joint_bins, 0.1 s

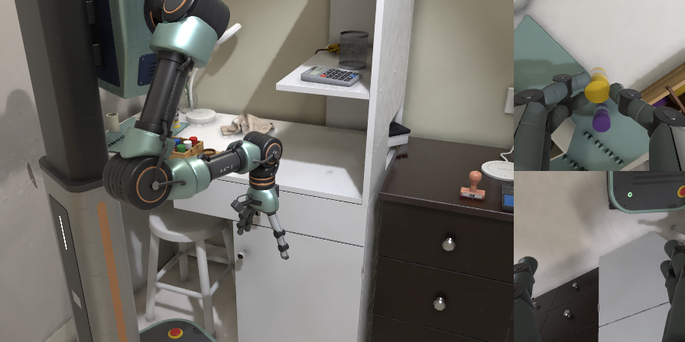R joints -40 9 128 7 -88 -85, 204 -259 763, 0 0 -100, 0 100 0, 126, tips 0 -75 146, 12 74 147, -12 74 147. L joints -10 53 102 50 -79 82, 417 464 839, 15 0 -99, -30 -95 -4, 17, tips 0 17 145, 12 -17 146, -12 -18 147. Torso joints 749. Base. Camera -497 -1093 1462, 57 70 -43, 77 -64 -2

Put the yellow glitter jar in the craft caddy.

128 128 128 128 128 128 255 128 128 128 128 128 128 128 128 128 127 119 142 118 114 134 6 128 128 128 128 128 128 128 128 128 128 128 128 128
